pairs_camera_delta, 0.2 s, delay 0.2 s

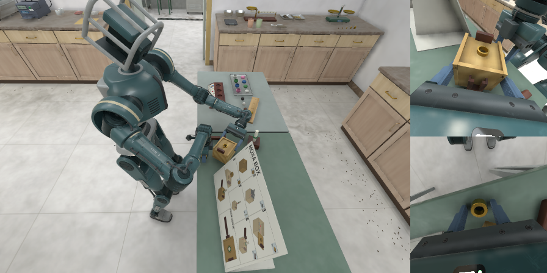R -6 111 1090, -2 67 74, 3 -74 67, 52. L 131 47 1100, -54 82 -21, -82 -44 37, 93. Base. Camera 894, 2 -67 -74

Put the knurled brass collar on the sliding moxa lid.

R: position x=+1 y=-1 z=+0 grip=-23 | L: position x=+0 y=+1 z=+1 rotation rx=+0.2 ry=+0.0 rz=+0.0 grip=-6 | base forward=+0 left=+0 turn_left=+0.0
